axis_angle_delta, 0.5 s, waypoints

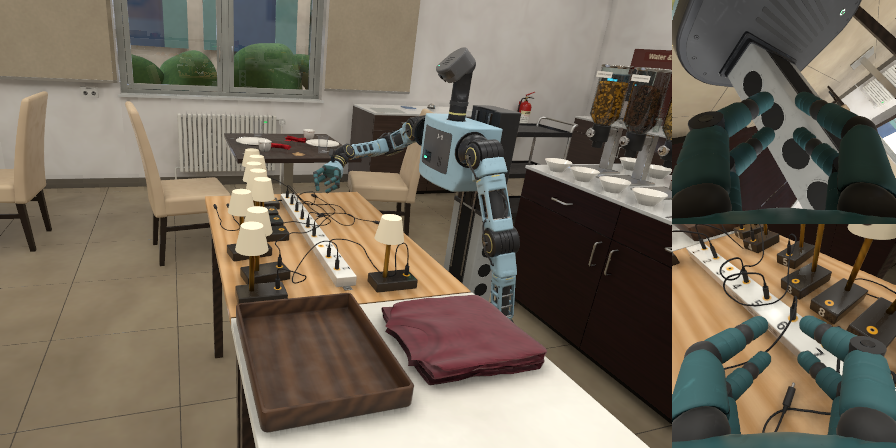R 477 -192 933, 59 69 -42, 76 -65 0, 26, tips 18 -21 131, 19 21 131, -19 21 131, -19 -21 131. L -26 223 473, -10 -77 -63, 66 -53 53, 17, tips 19 17 131, 19 -17 131, -19 -16 131, -19 17 131. Base. Camera 966 1540 1465, -29 -89 -36, -96 28 7

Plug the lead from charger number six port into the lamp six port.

right position: -1.5 -1.8 -5.4; rotation: 0.20 -0.23 -0.95 21.9; gripper: 2.6; thumb: 0.0 0.0 0.0; index: 0.0 0.0 0.0; middle: 0.0 0.0 0.0; ring: 0.0 0.0 0.0
left position: 0.0 0.0 0.0; rotation: -0.30 0.93 -0.23 0.1; gripper: 1.8; thumb: 0.0 0.0 -0.1; index: 0.0 -0.1 -0.1; middle: 0.0 0.0 0.0; ring: 0.0 0.0 0.0
base: 0.0 0.0 0.0
